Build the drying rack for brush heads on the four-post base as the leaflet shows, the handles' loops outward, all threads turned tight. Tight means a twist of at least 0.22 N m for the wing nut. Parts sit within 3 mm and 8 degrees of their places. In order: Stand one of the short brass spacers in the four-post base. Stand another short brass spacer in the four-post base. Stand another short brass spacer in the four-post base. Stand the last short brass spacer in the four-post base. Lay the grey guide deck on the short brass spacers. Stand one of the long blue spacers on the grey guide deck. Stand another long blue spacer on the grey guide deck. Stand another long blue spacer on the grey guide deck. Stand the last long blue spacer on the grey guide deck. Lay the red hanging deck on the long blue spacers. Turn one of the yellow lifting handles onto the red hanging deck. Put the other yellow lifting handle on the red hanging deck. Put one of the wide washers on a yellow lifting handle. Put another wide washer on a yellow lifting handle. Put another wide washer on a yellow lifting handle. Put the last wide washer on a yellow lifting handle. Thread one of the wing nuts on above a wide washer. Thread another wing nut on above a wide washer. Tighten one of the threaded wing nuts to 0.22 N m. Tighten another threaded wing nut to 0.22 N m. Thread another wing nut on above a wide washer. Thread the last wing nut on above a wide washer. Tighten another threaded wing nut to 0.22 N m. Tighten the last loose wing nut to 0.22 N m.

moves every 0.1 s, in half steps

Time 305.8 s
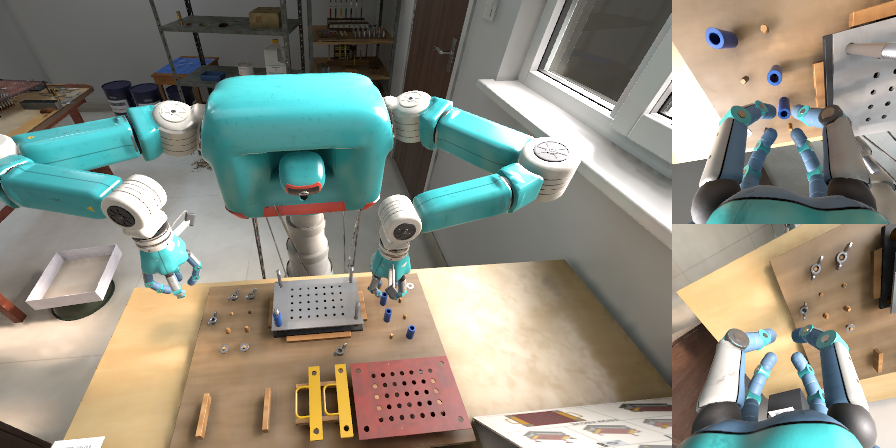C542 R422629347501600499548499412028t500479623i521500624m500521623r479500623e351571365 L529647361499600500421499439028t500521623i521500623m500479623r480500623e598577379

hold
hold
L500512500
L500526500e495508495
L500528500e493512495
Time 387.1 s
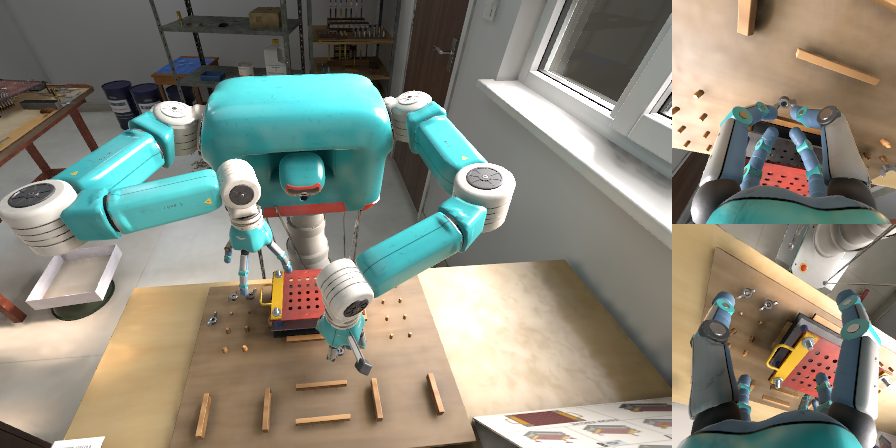C542 R458631364501600500598499481126t500428624i573500623m500572624r426500623e389579342 L503648329498599512463511408024t500519623i519500623m500482623r482500623e564580361

R500498502500498500500t500504499i494500500m500496499r505500500 L500500502
R496498501500494500500t500512500i487500501m500488500r513500500 L500518502
R492498501500488500500t500512500i487500501 L500538502
R488498500500482500500t500510500i488500500m500489500r511500500 L500542502
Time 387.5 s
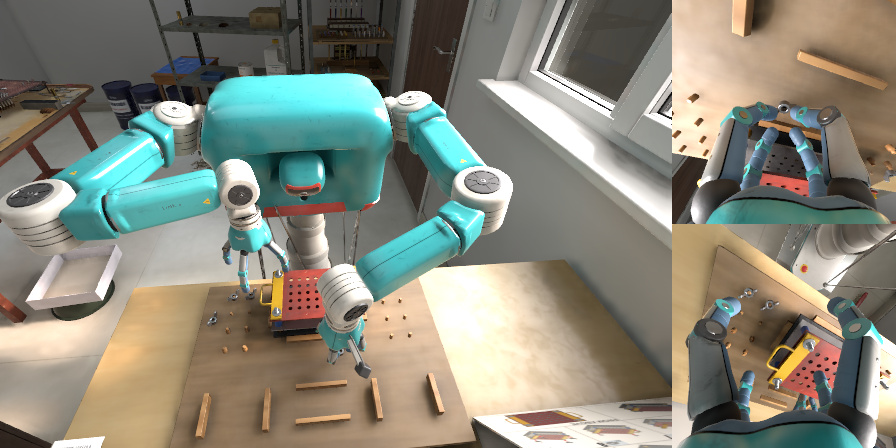C542 R458631364501600500599499486112t500438624i563500624m500563624r437500624e388579343 L503652329498599512463511408024t500519623i519500623m500482623r482500623e563583361

R486498500500476500500t500506500i489500500m500489500r511500500 L500536502
R482500501500472500500t500505500i490500500m500489500r511500500 L500520502
R480502501500470500500t500505500i489500500m500489500r511500500 L500504502498500500500
R480502501500468500500t500506500i489500500m500489500r511500500
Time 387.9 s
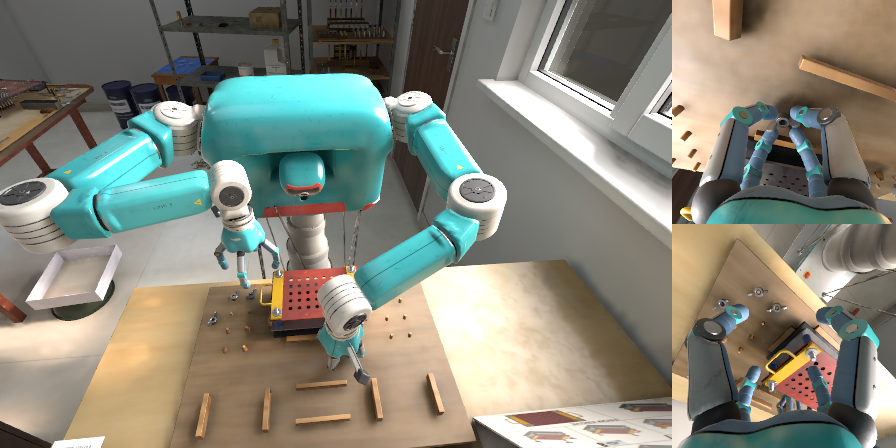C542 R454632363501600500600499506093t500445624i551500624m500551624r449500624e383579344 L503657329498599512463511408024t500519623i519500623m500482623r482500623e563586362

R480504499500466500500t500507500i489500500m500489500r511500500
R484512500500470500500t500508500i489500500m500489500r511500500
R488518500500476502500t500508500i488500500m500488500r512500500
R494526501500486502500t500508500i488500500m500488500r512500500
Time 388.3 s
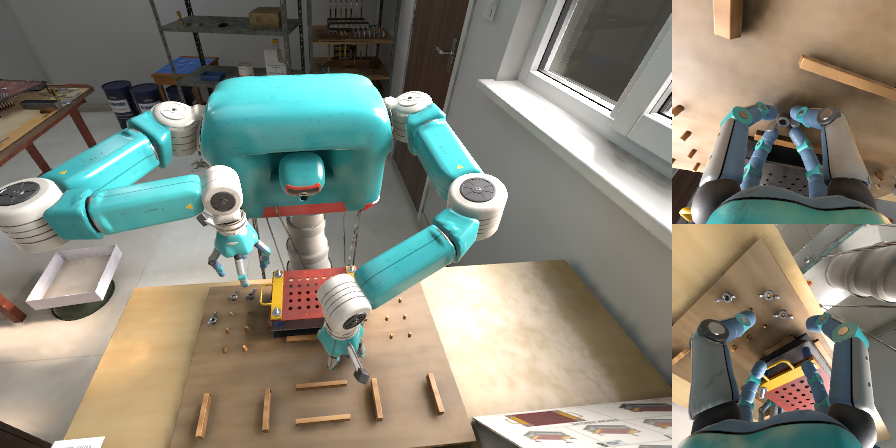C542 R450635363501600500596499528071t500454624i538500624m500538624r462500624e380581345 L503657329498599512463510408024t500519623i519500623m500482623r482500623e563586362

R498534502t500509500i487500500m500487500r513500500
R500536502t500512499i487500499m500487499r513500499
R500532502t500512499i488500499m500487499r513500499
R500528502t500513500i494500500m500494500r506500500
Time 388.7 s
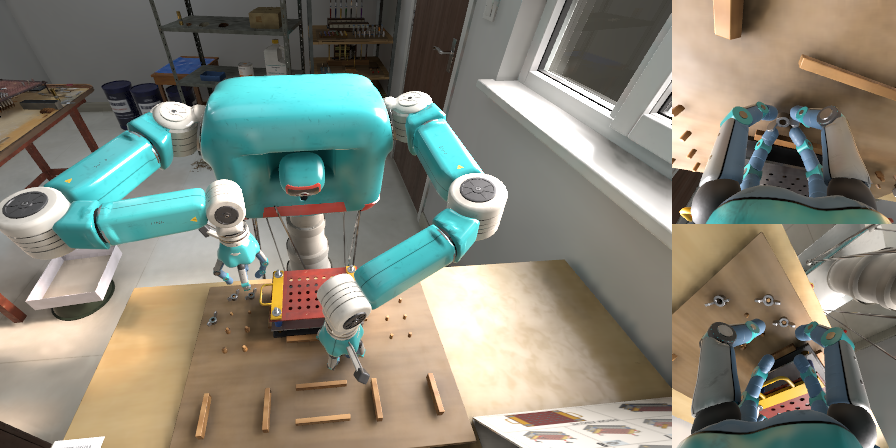C542 R450642363500600500595500530044t500466623i524500623m500524623r476500623e379586346 L503657329498599512463510408024t500519623i519500623m500482623r482500623e563586362

R500524502t500512500i495500500m500495500r505500500
R500520502t500511500
R500514502t500502499i493500498m500492498r508500498
R500506502t500503500i499500500m500499500r501500500
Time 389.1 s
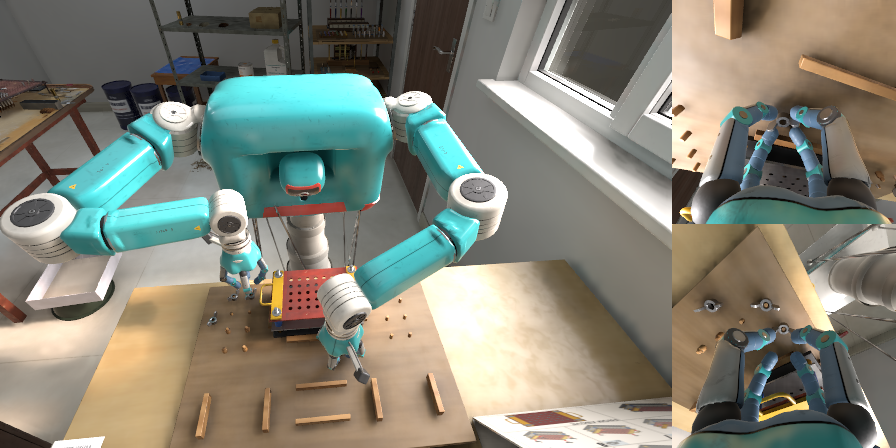C542 R450647363500600500595500530027t500479623i519500623m500519623r481500623e379589346 L503657329498599512463510408024t500519623i519500623m500482623r482500623e563586362

Rt500503499i496500498m500496498r504500498
Rt500508497i492500496m500492496r507500496
Rt500501500i499500500m500499500r501500500
R500500500t500502499i497500499m500497499r503500499 Lt500496500i496500500m500505500r503500500
